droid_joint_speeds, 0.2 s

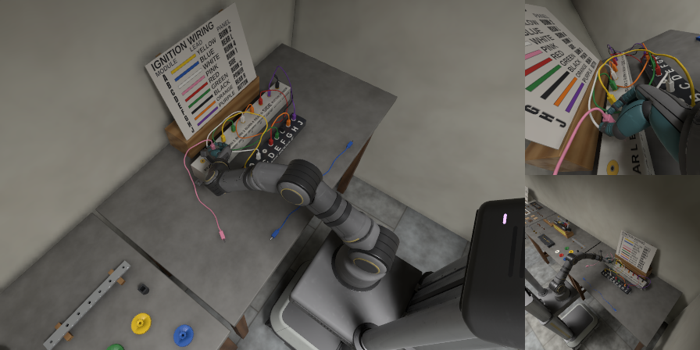R joints -7 51 3 84 86 -53 33, 672 -65 968, 91 -17 -38, -25 -95 -18, 10, tips 13 23 104, 13 55 106, 5 37 60. Torso joints 579. Base. Camera 136 379 1873, 31 -43 -85, -81 -59 1

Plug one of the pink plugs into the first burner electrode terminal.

[0.02, -0.06, 0.01, 0.00, 0.04, 0.00, -0.08, 0.86, 0.000, 0.000, 0.000, 0.000, 0.000, 0.000, 0.000, 0.000, 0.000, 0.000, 0.000, 0.000, 0.00]
